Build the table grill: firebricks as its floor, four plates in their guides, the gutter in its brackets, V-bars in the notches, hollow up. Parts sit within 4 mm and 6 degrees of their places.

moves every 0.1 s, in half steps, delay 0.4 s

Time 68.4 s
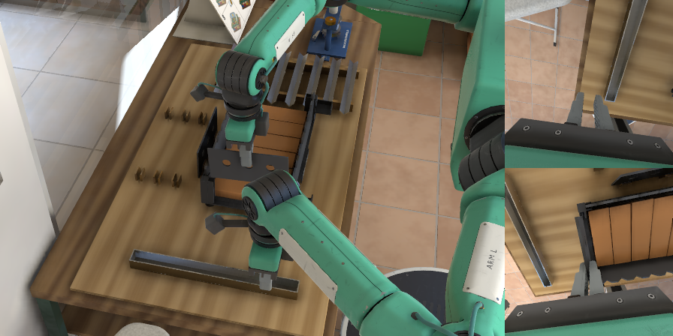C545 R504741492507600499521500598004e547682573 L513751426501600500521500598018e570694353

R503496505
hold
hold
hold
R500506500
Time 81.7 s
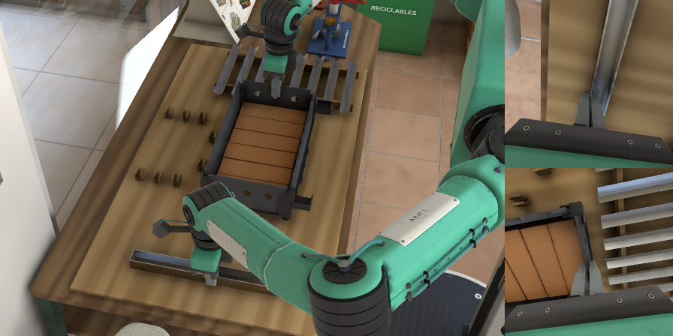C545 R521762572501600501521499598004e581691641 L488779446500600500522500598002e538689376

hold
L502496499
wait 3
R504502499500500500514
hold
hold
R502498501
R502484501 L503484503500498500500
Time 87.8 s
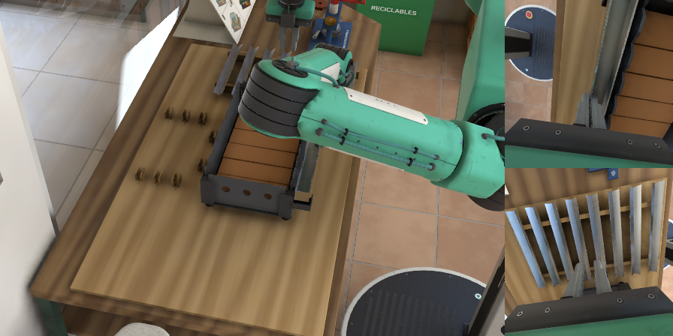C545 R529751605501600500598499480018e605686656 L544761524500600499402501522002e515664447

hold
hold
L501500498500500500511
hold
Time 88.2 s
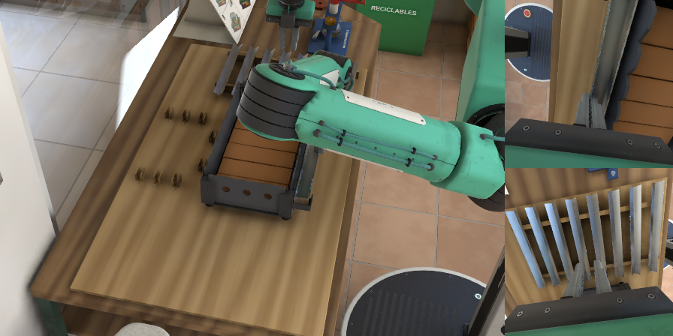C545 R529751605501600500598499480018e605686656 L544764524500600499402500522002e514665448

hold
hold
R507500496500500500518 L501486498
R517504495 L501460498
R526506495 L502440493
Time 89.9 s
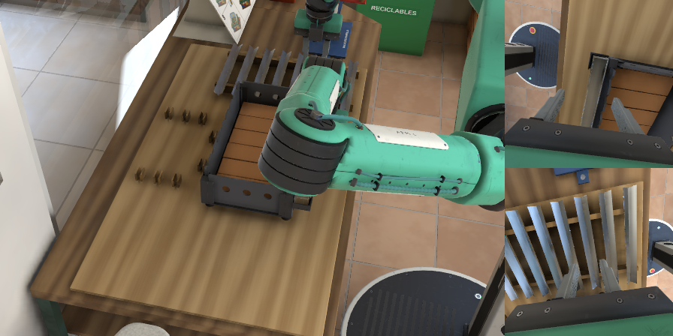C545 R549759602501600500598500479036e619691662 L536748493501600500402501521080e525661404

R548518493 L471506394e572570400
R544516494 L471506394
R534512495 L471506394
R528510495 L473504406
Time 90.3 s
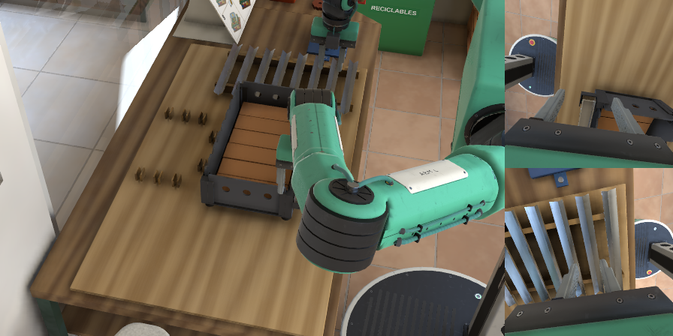C545 R560764600501600500598500479036e626693663 L529749468501600500402501522080e539670379

R526510495 L477504423
R520508499 L485502450
L494498479
hold
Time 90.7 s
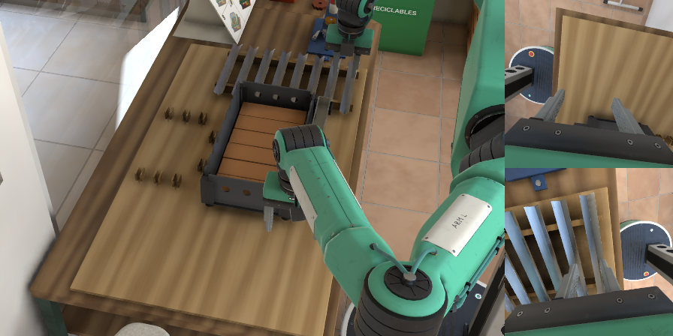C545 R567767599501600500598499479036e631695664 L524750449501600500402501521080e557685361

R502498499
hold
hold
hold
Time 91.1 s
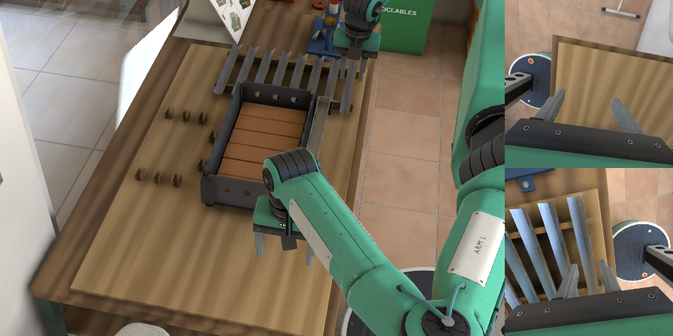C545 R570768598501600500598499479036e632696664 L521751440501600500402501521080e562689357

R502500501 L502498501
hold
R502500501
hold
hold
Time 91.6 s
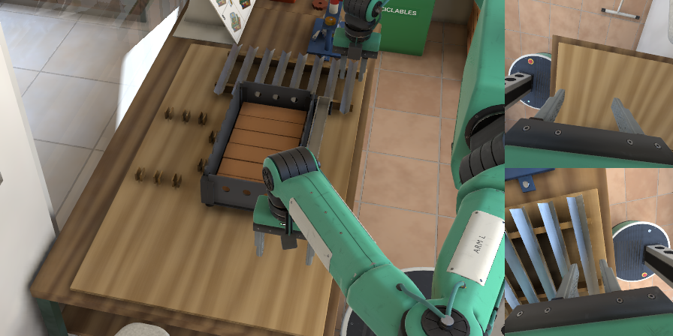C545 R570768598501600500598499479036e632696664 L521751440501600499402501521080e562689358

R501514502
R499530502e492502500
R499534502
R501528502
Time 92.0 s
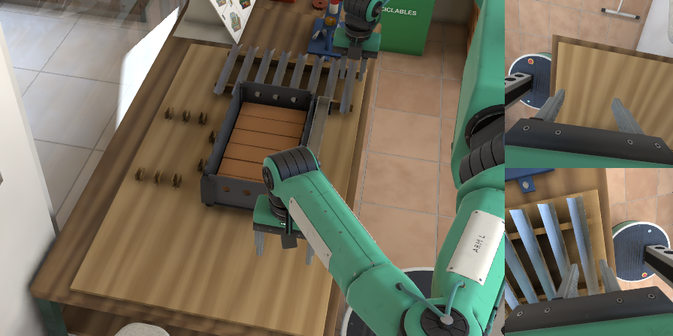C545 R571768598501600500598499479036e633696664 L521751440501600499402501521080e562689358

R502516499
hold
hold
R502498499499500502464
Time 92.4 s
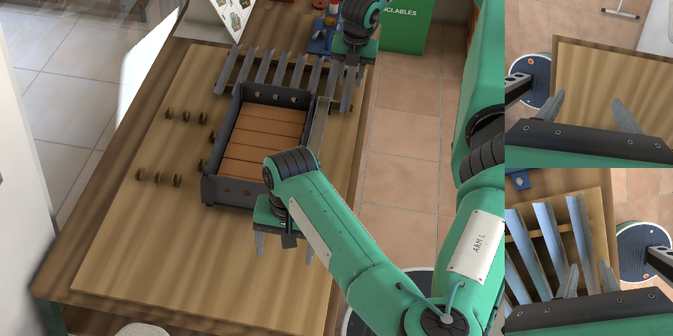C545 R570775599501600500598499479036e631697664 L521751440501600499402501521080e562688358

hold
R502498501500500500500
hold
R502494499
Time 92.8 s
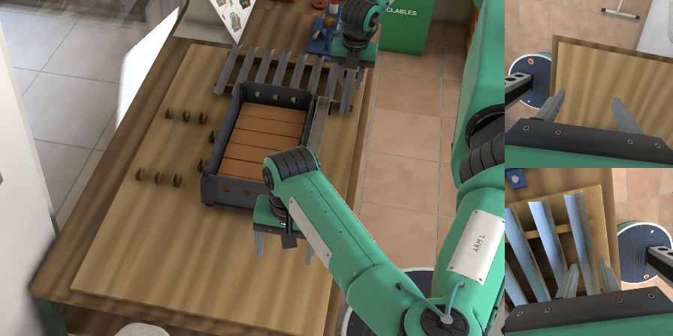C545 R570776599500600500598500479023e631697664 L521751440501600499402501521080e562688358

R499472496500498500500
R495448489500496500500
R488428470500488500500
R476418450500478500500
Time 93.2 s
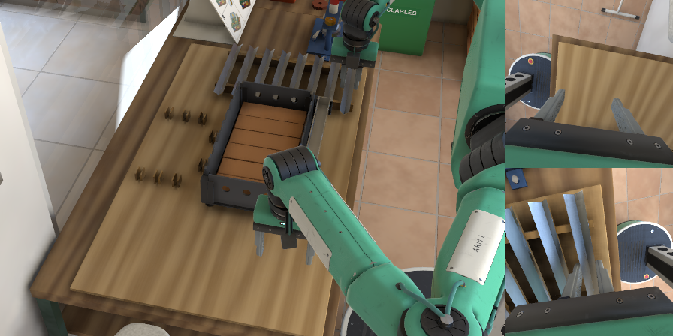C545 R570775599501600500598499479023e631697664 L521751440501600499402501521080e562688358

R464422437502472499500e416458479
R458430430502470499500e405454472
R454446423500466500500e401462464
R451460418498464501500
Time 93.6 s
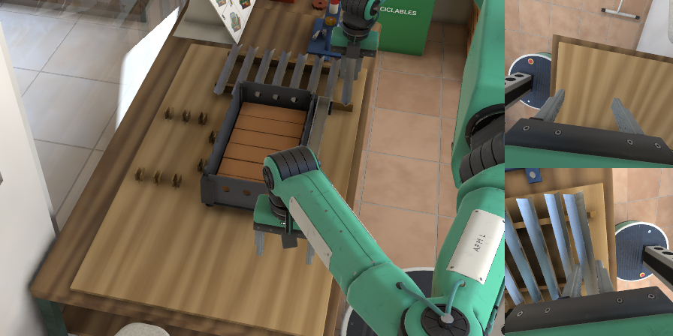C545 R567762593500600500599500488023e626693663 L522751440501600499402501521080e562688358

R451470420498464501500
R452476422499466502500
R453486424501466502500
R450494422500464500500e412490437
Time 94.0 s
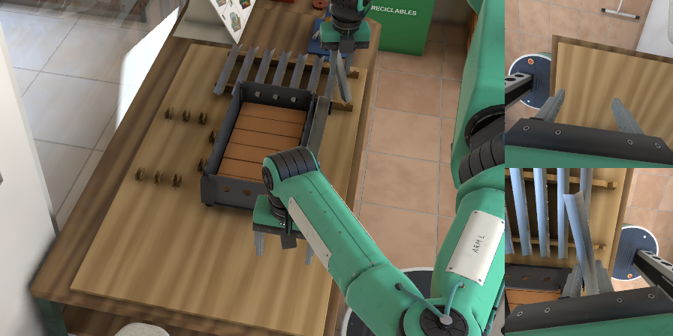C545 R555749575501600501599499517023e604684655 L521751440501600499402501521080e562689358

R450498420500462500500e418492433
R449498418498462501500e423498430
R449498417498464501500
R449496417498464501500
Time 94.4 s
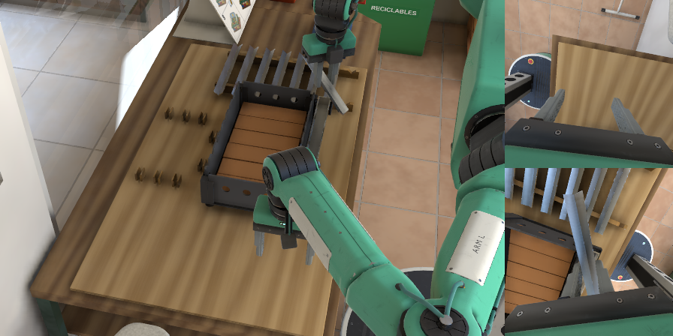C545 R544747558501600501591499542023e584681643 L521751440501600499402501521080e562689358

R449498418501462502500
R449498418501462502500
R449498418498462501500
R449498418498462501500
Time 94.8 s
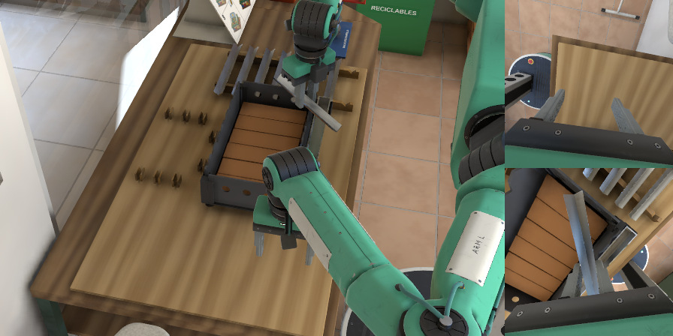C545 R533747542501600500578499563023e568682627 L521751440501600499402501521080e562689357

R448498421499462502500
R447496419501462502500e461506409
R449496418500462500500e467504407
R452500422498464501500
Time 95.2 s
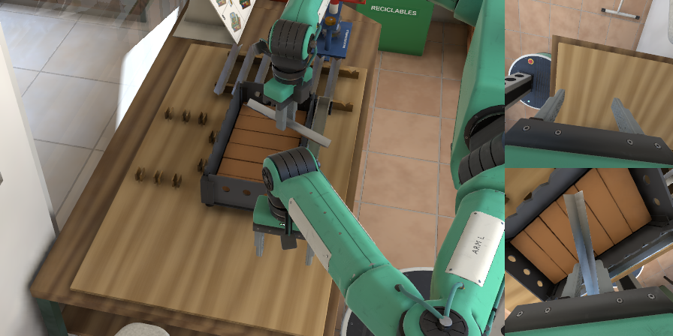C545 R522747523501600500556499583023e556684609 L521751440501600499402501521080e562689358

R461508438499472502500
R472514458501480502500
R487510481501490502500
hold
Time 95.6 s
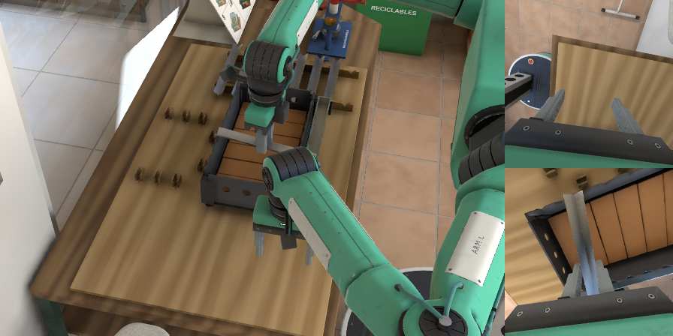C545 R509747503501600500528499596023e549685589 L521751440501600499402501521080e562689358

R501496504498500501500
hold
hold
R501510502
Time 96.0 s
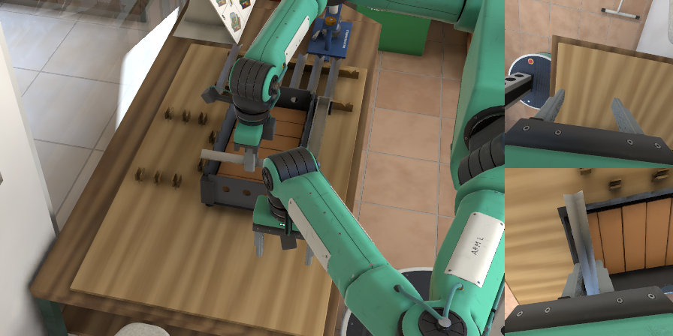C545 R506750499500600501521499598023e547687582 L521751440501600499402501521080e562689358

R499522504
R499526504
R501522504
R502512501
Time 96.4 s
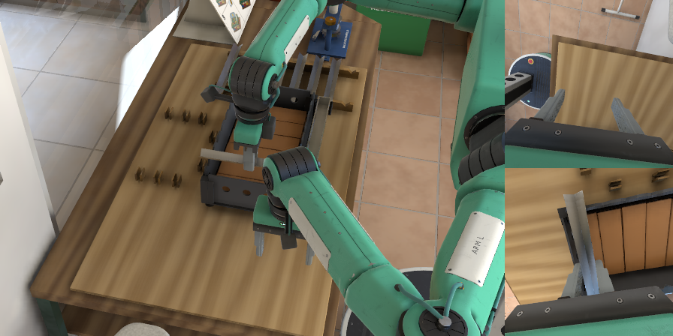C545 R505750499500600500521500598023e547688582 L521751440501600499402501521080e562689358

R504502501502498499510
R504500501502500499506
hold
hold
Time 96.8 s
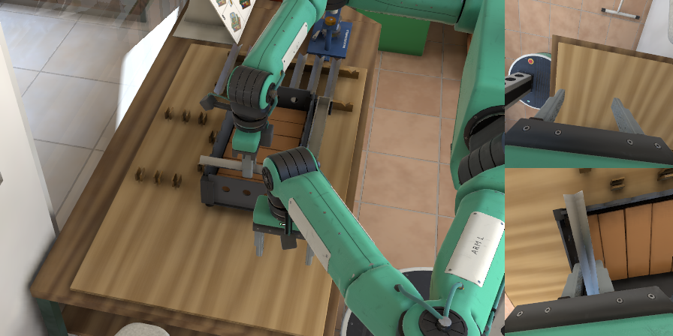C545 R505755500500600500521500598023e547690582 L521751440501600499402501521080e562689358

hold
hold
R502498501
hold
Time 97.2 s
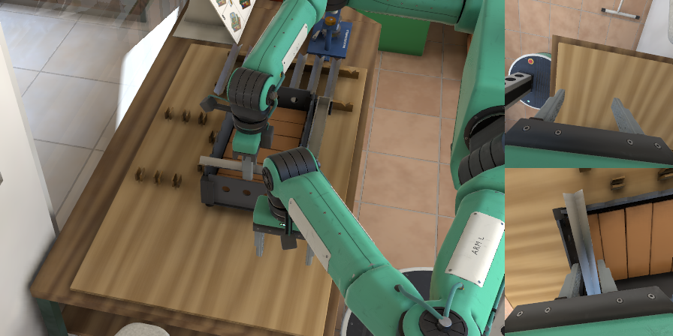C545 R505755500501600501521499598029e547690582 L521751440501600499402501521080e562689358

hold
hold
hold
R503498503
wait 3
R505474505
R509454512498504501507
R520458534498514501500
R532474556500524500500
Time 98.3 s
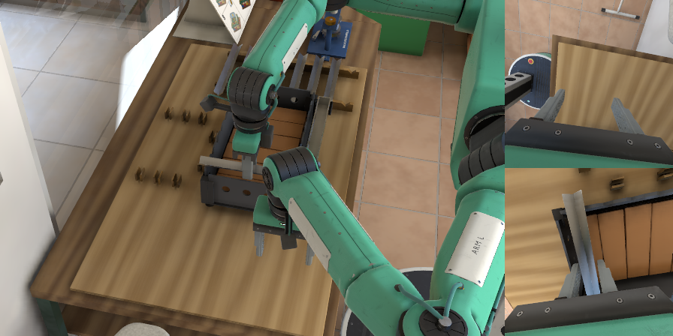C545 R505755500501600501521499598029e547690582 L521751440501600499402501521080e562689358

R538486573500532500500
R545496581500536500500
R547500583500536500500
R547500583500536500500
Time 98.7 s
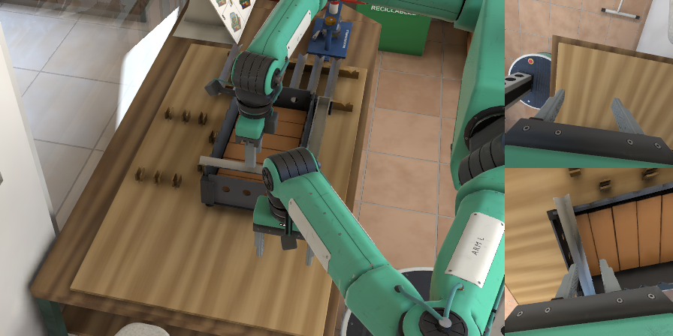C545 R510747509500600500534500594036e549686590 L521751440501600499402501521080e562689358

R545500583500538500500e539490576
R545500583499538498500e543490573
R545500583499536498500
R545500583500536500500
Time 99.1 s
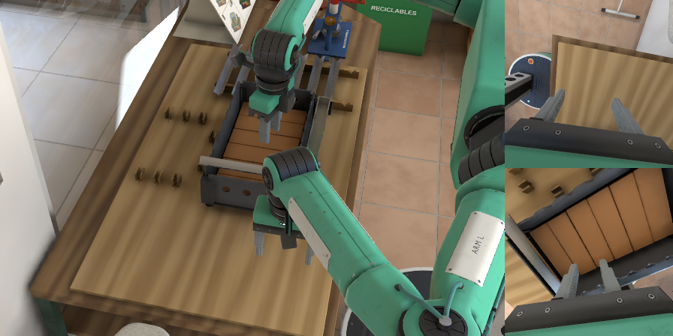C545 R519748526500600500558500581036e556684609 L521751440501600499402501521080e562689358

R545500583502536499500
R545500583501536498500
R545500583500536500500
R545500583500536500500e572496568
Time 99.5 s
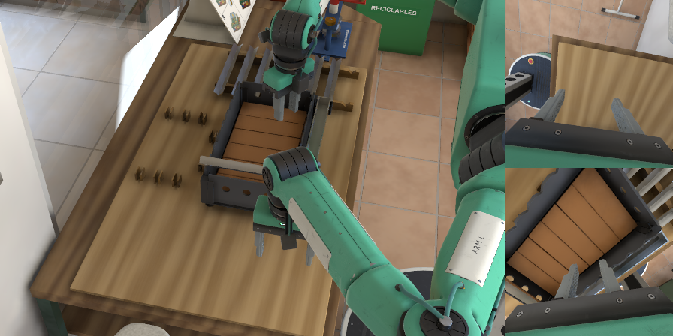C545 R529748544500600500578500562036e567683626 L521751440501600499402501521080e562689357

R547500583500536500500
R547502583500536500500
R546514585502538499500
R546526585502538499500
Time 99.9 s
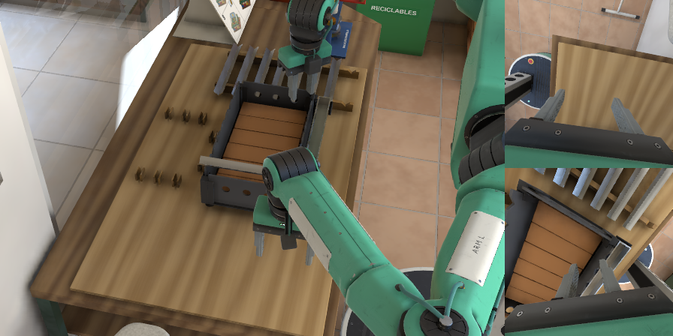C545 R538748562500600500592500538036e582683641 L521751440501600499402501521080e562689357

R545540583500536500500
R545552581500534500500e583526540
R544558579500534500500
R541558576502532499500
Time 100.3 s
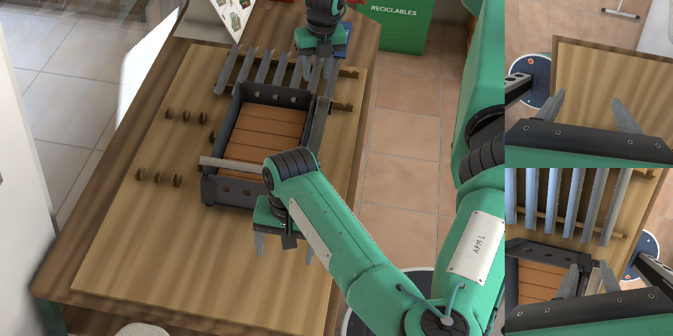C545 R547751578500600500599500514036e600686653 L521751440501600499402501521080e562689357

R536548563502528499500
R525534547500520500500
R513518525500512500500
R506506507
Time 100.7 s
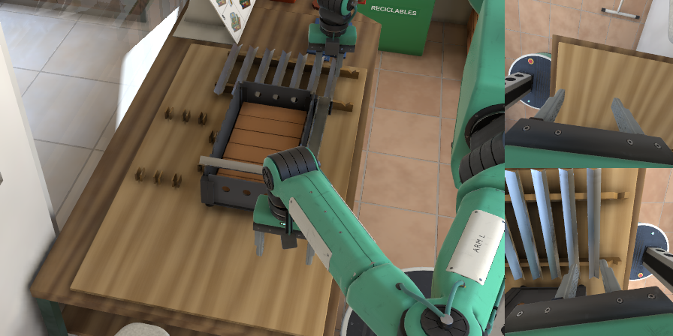C545 R556764595500600500599500489036e618692661 L521751440501600499402501521080e562689357

hold
hold
hold
hold
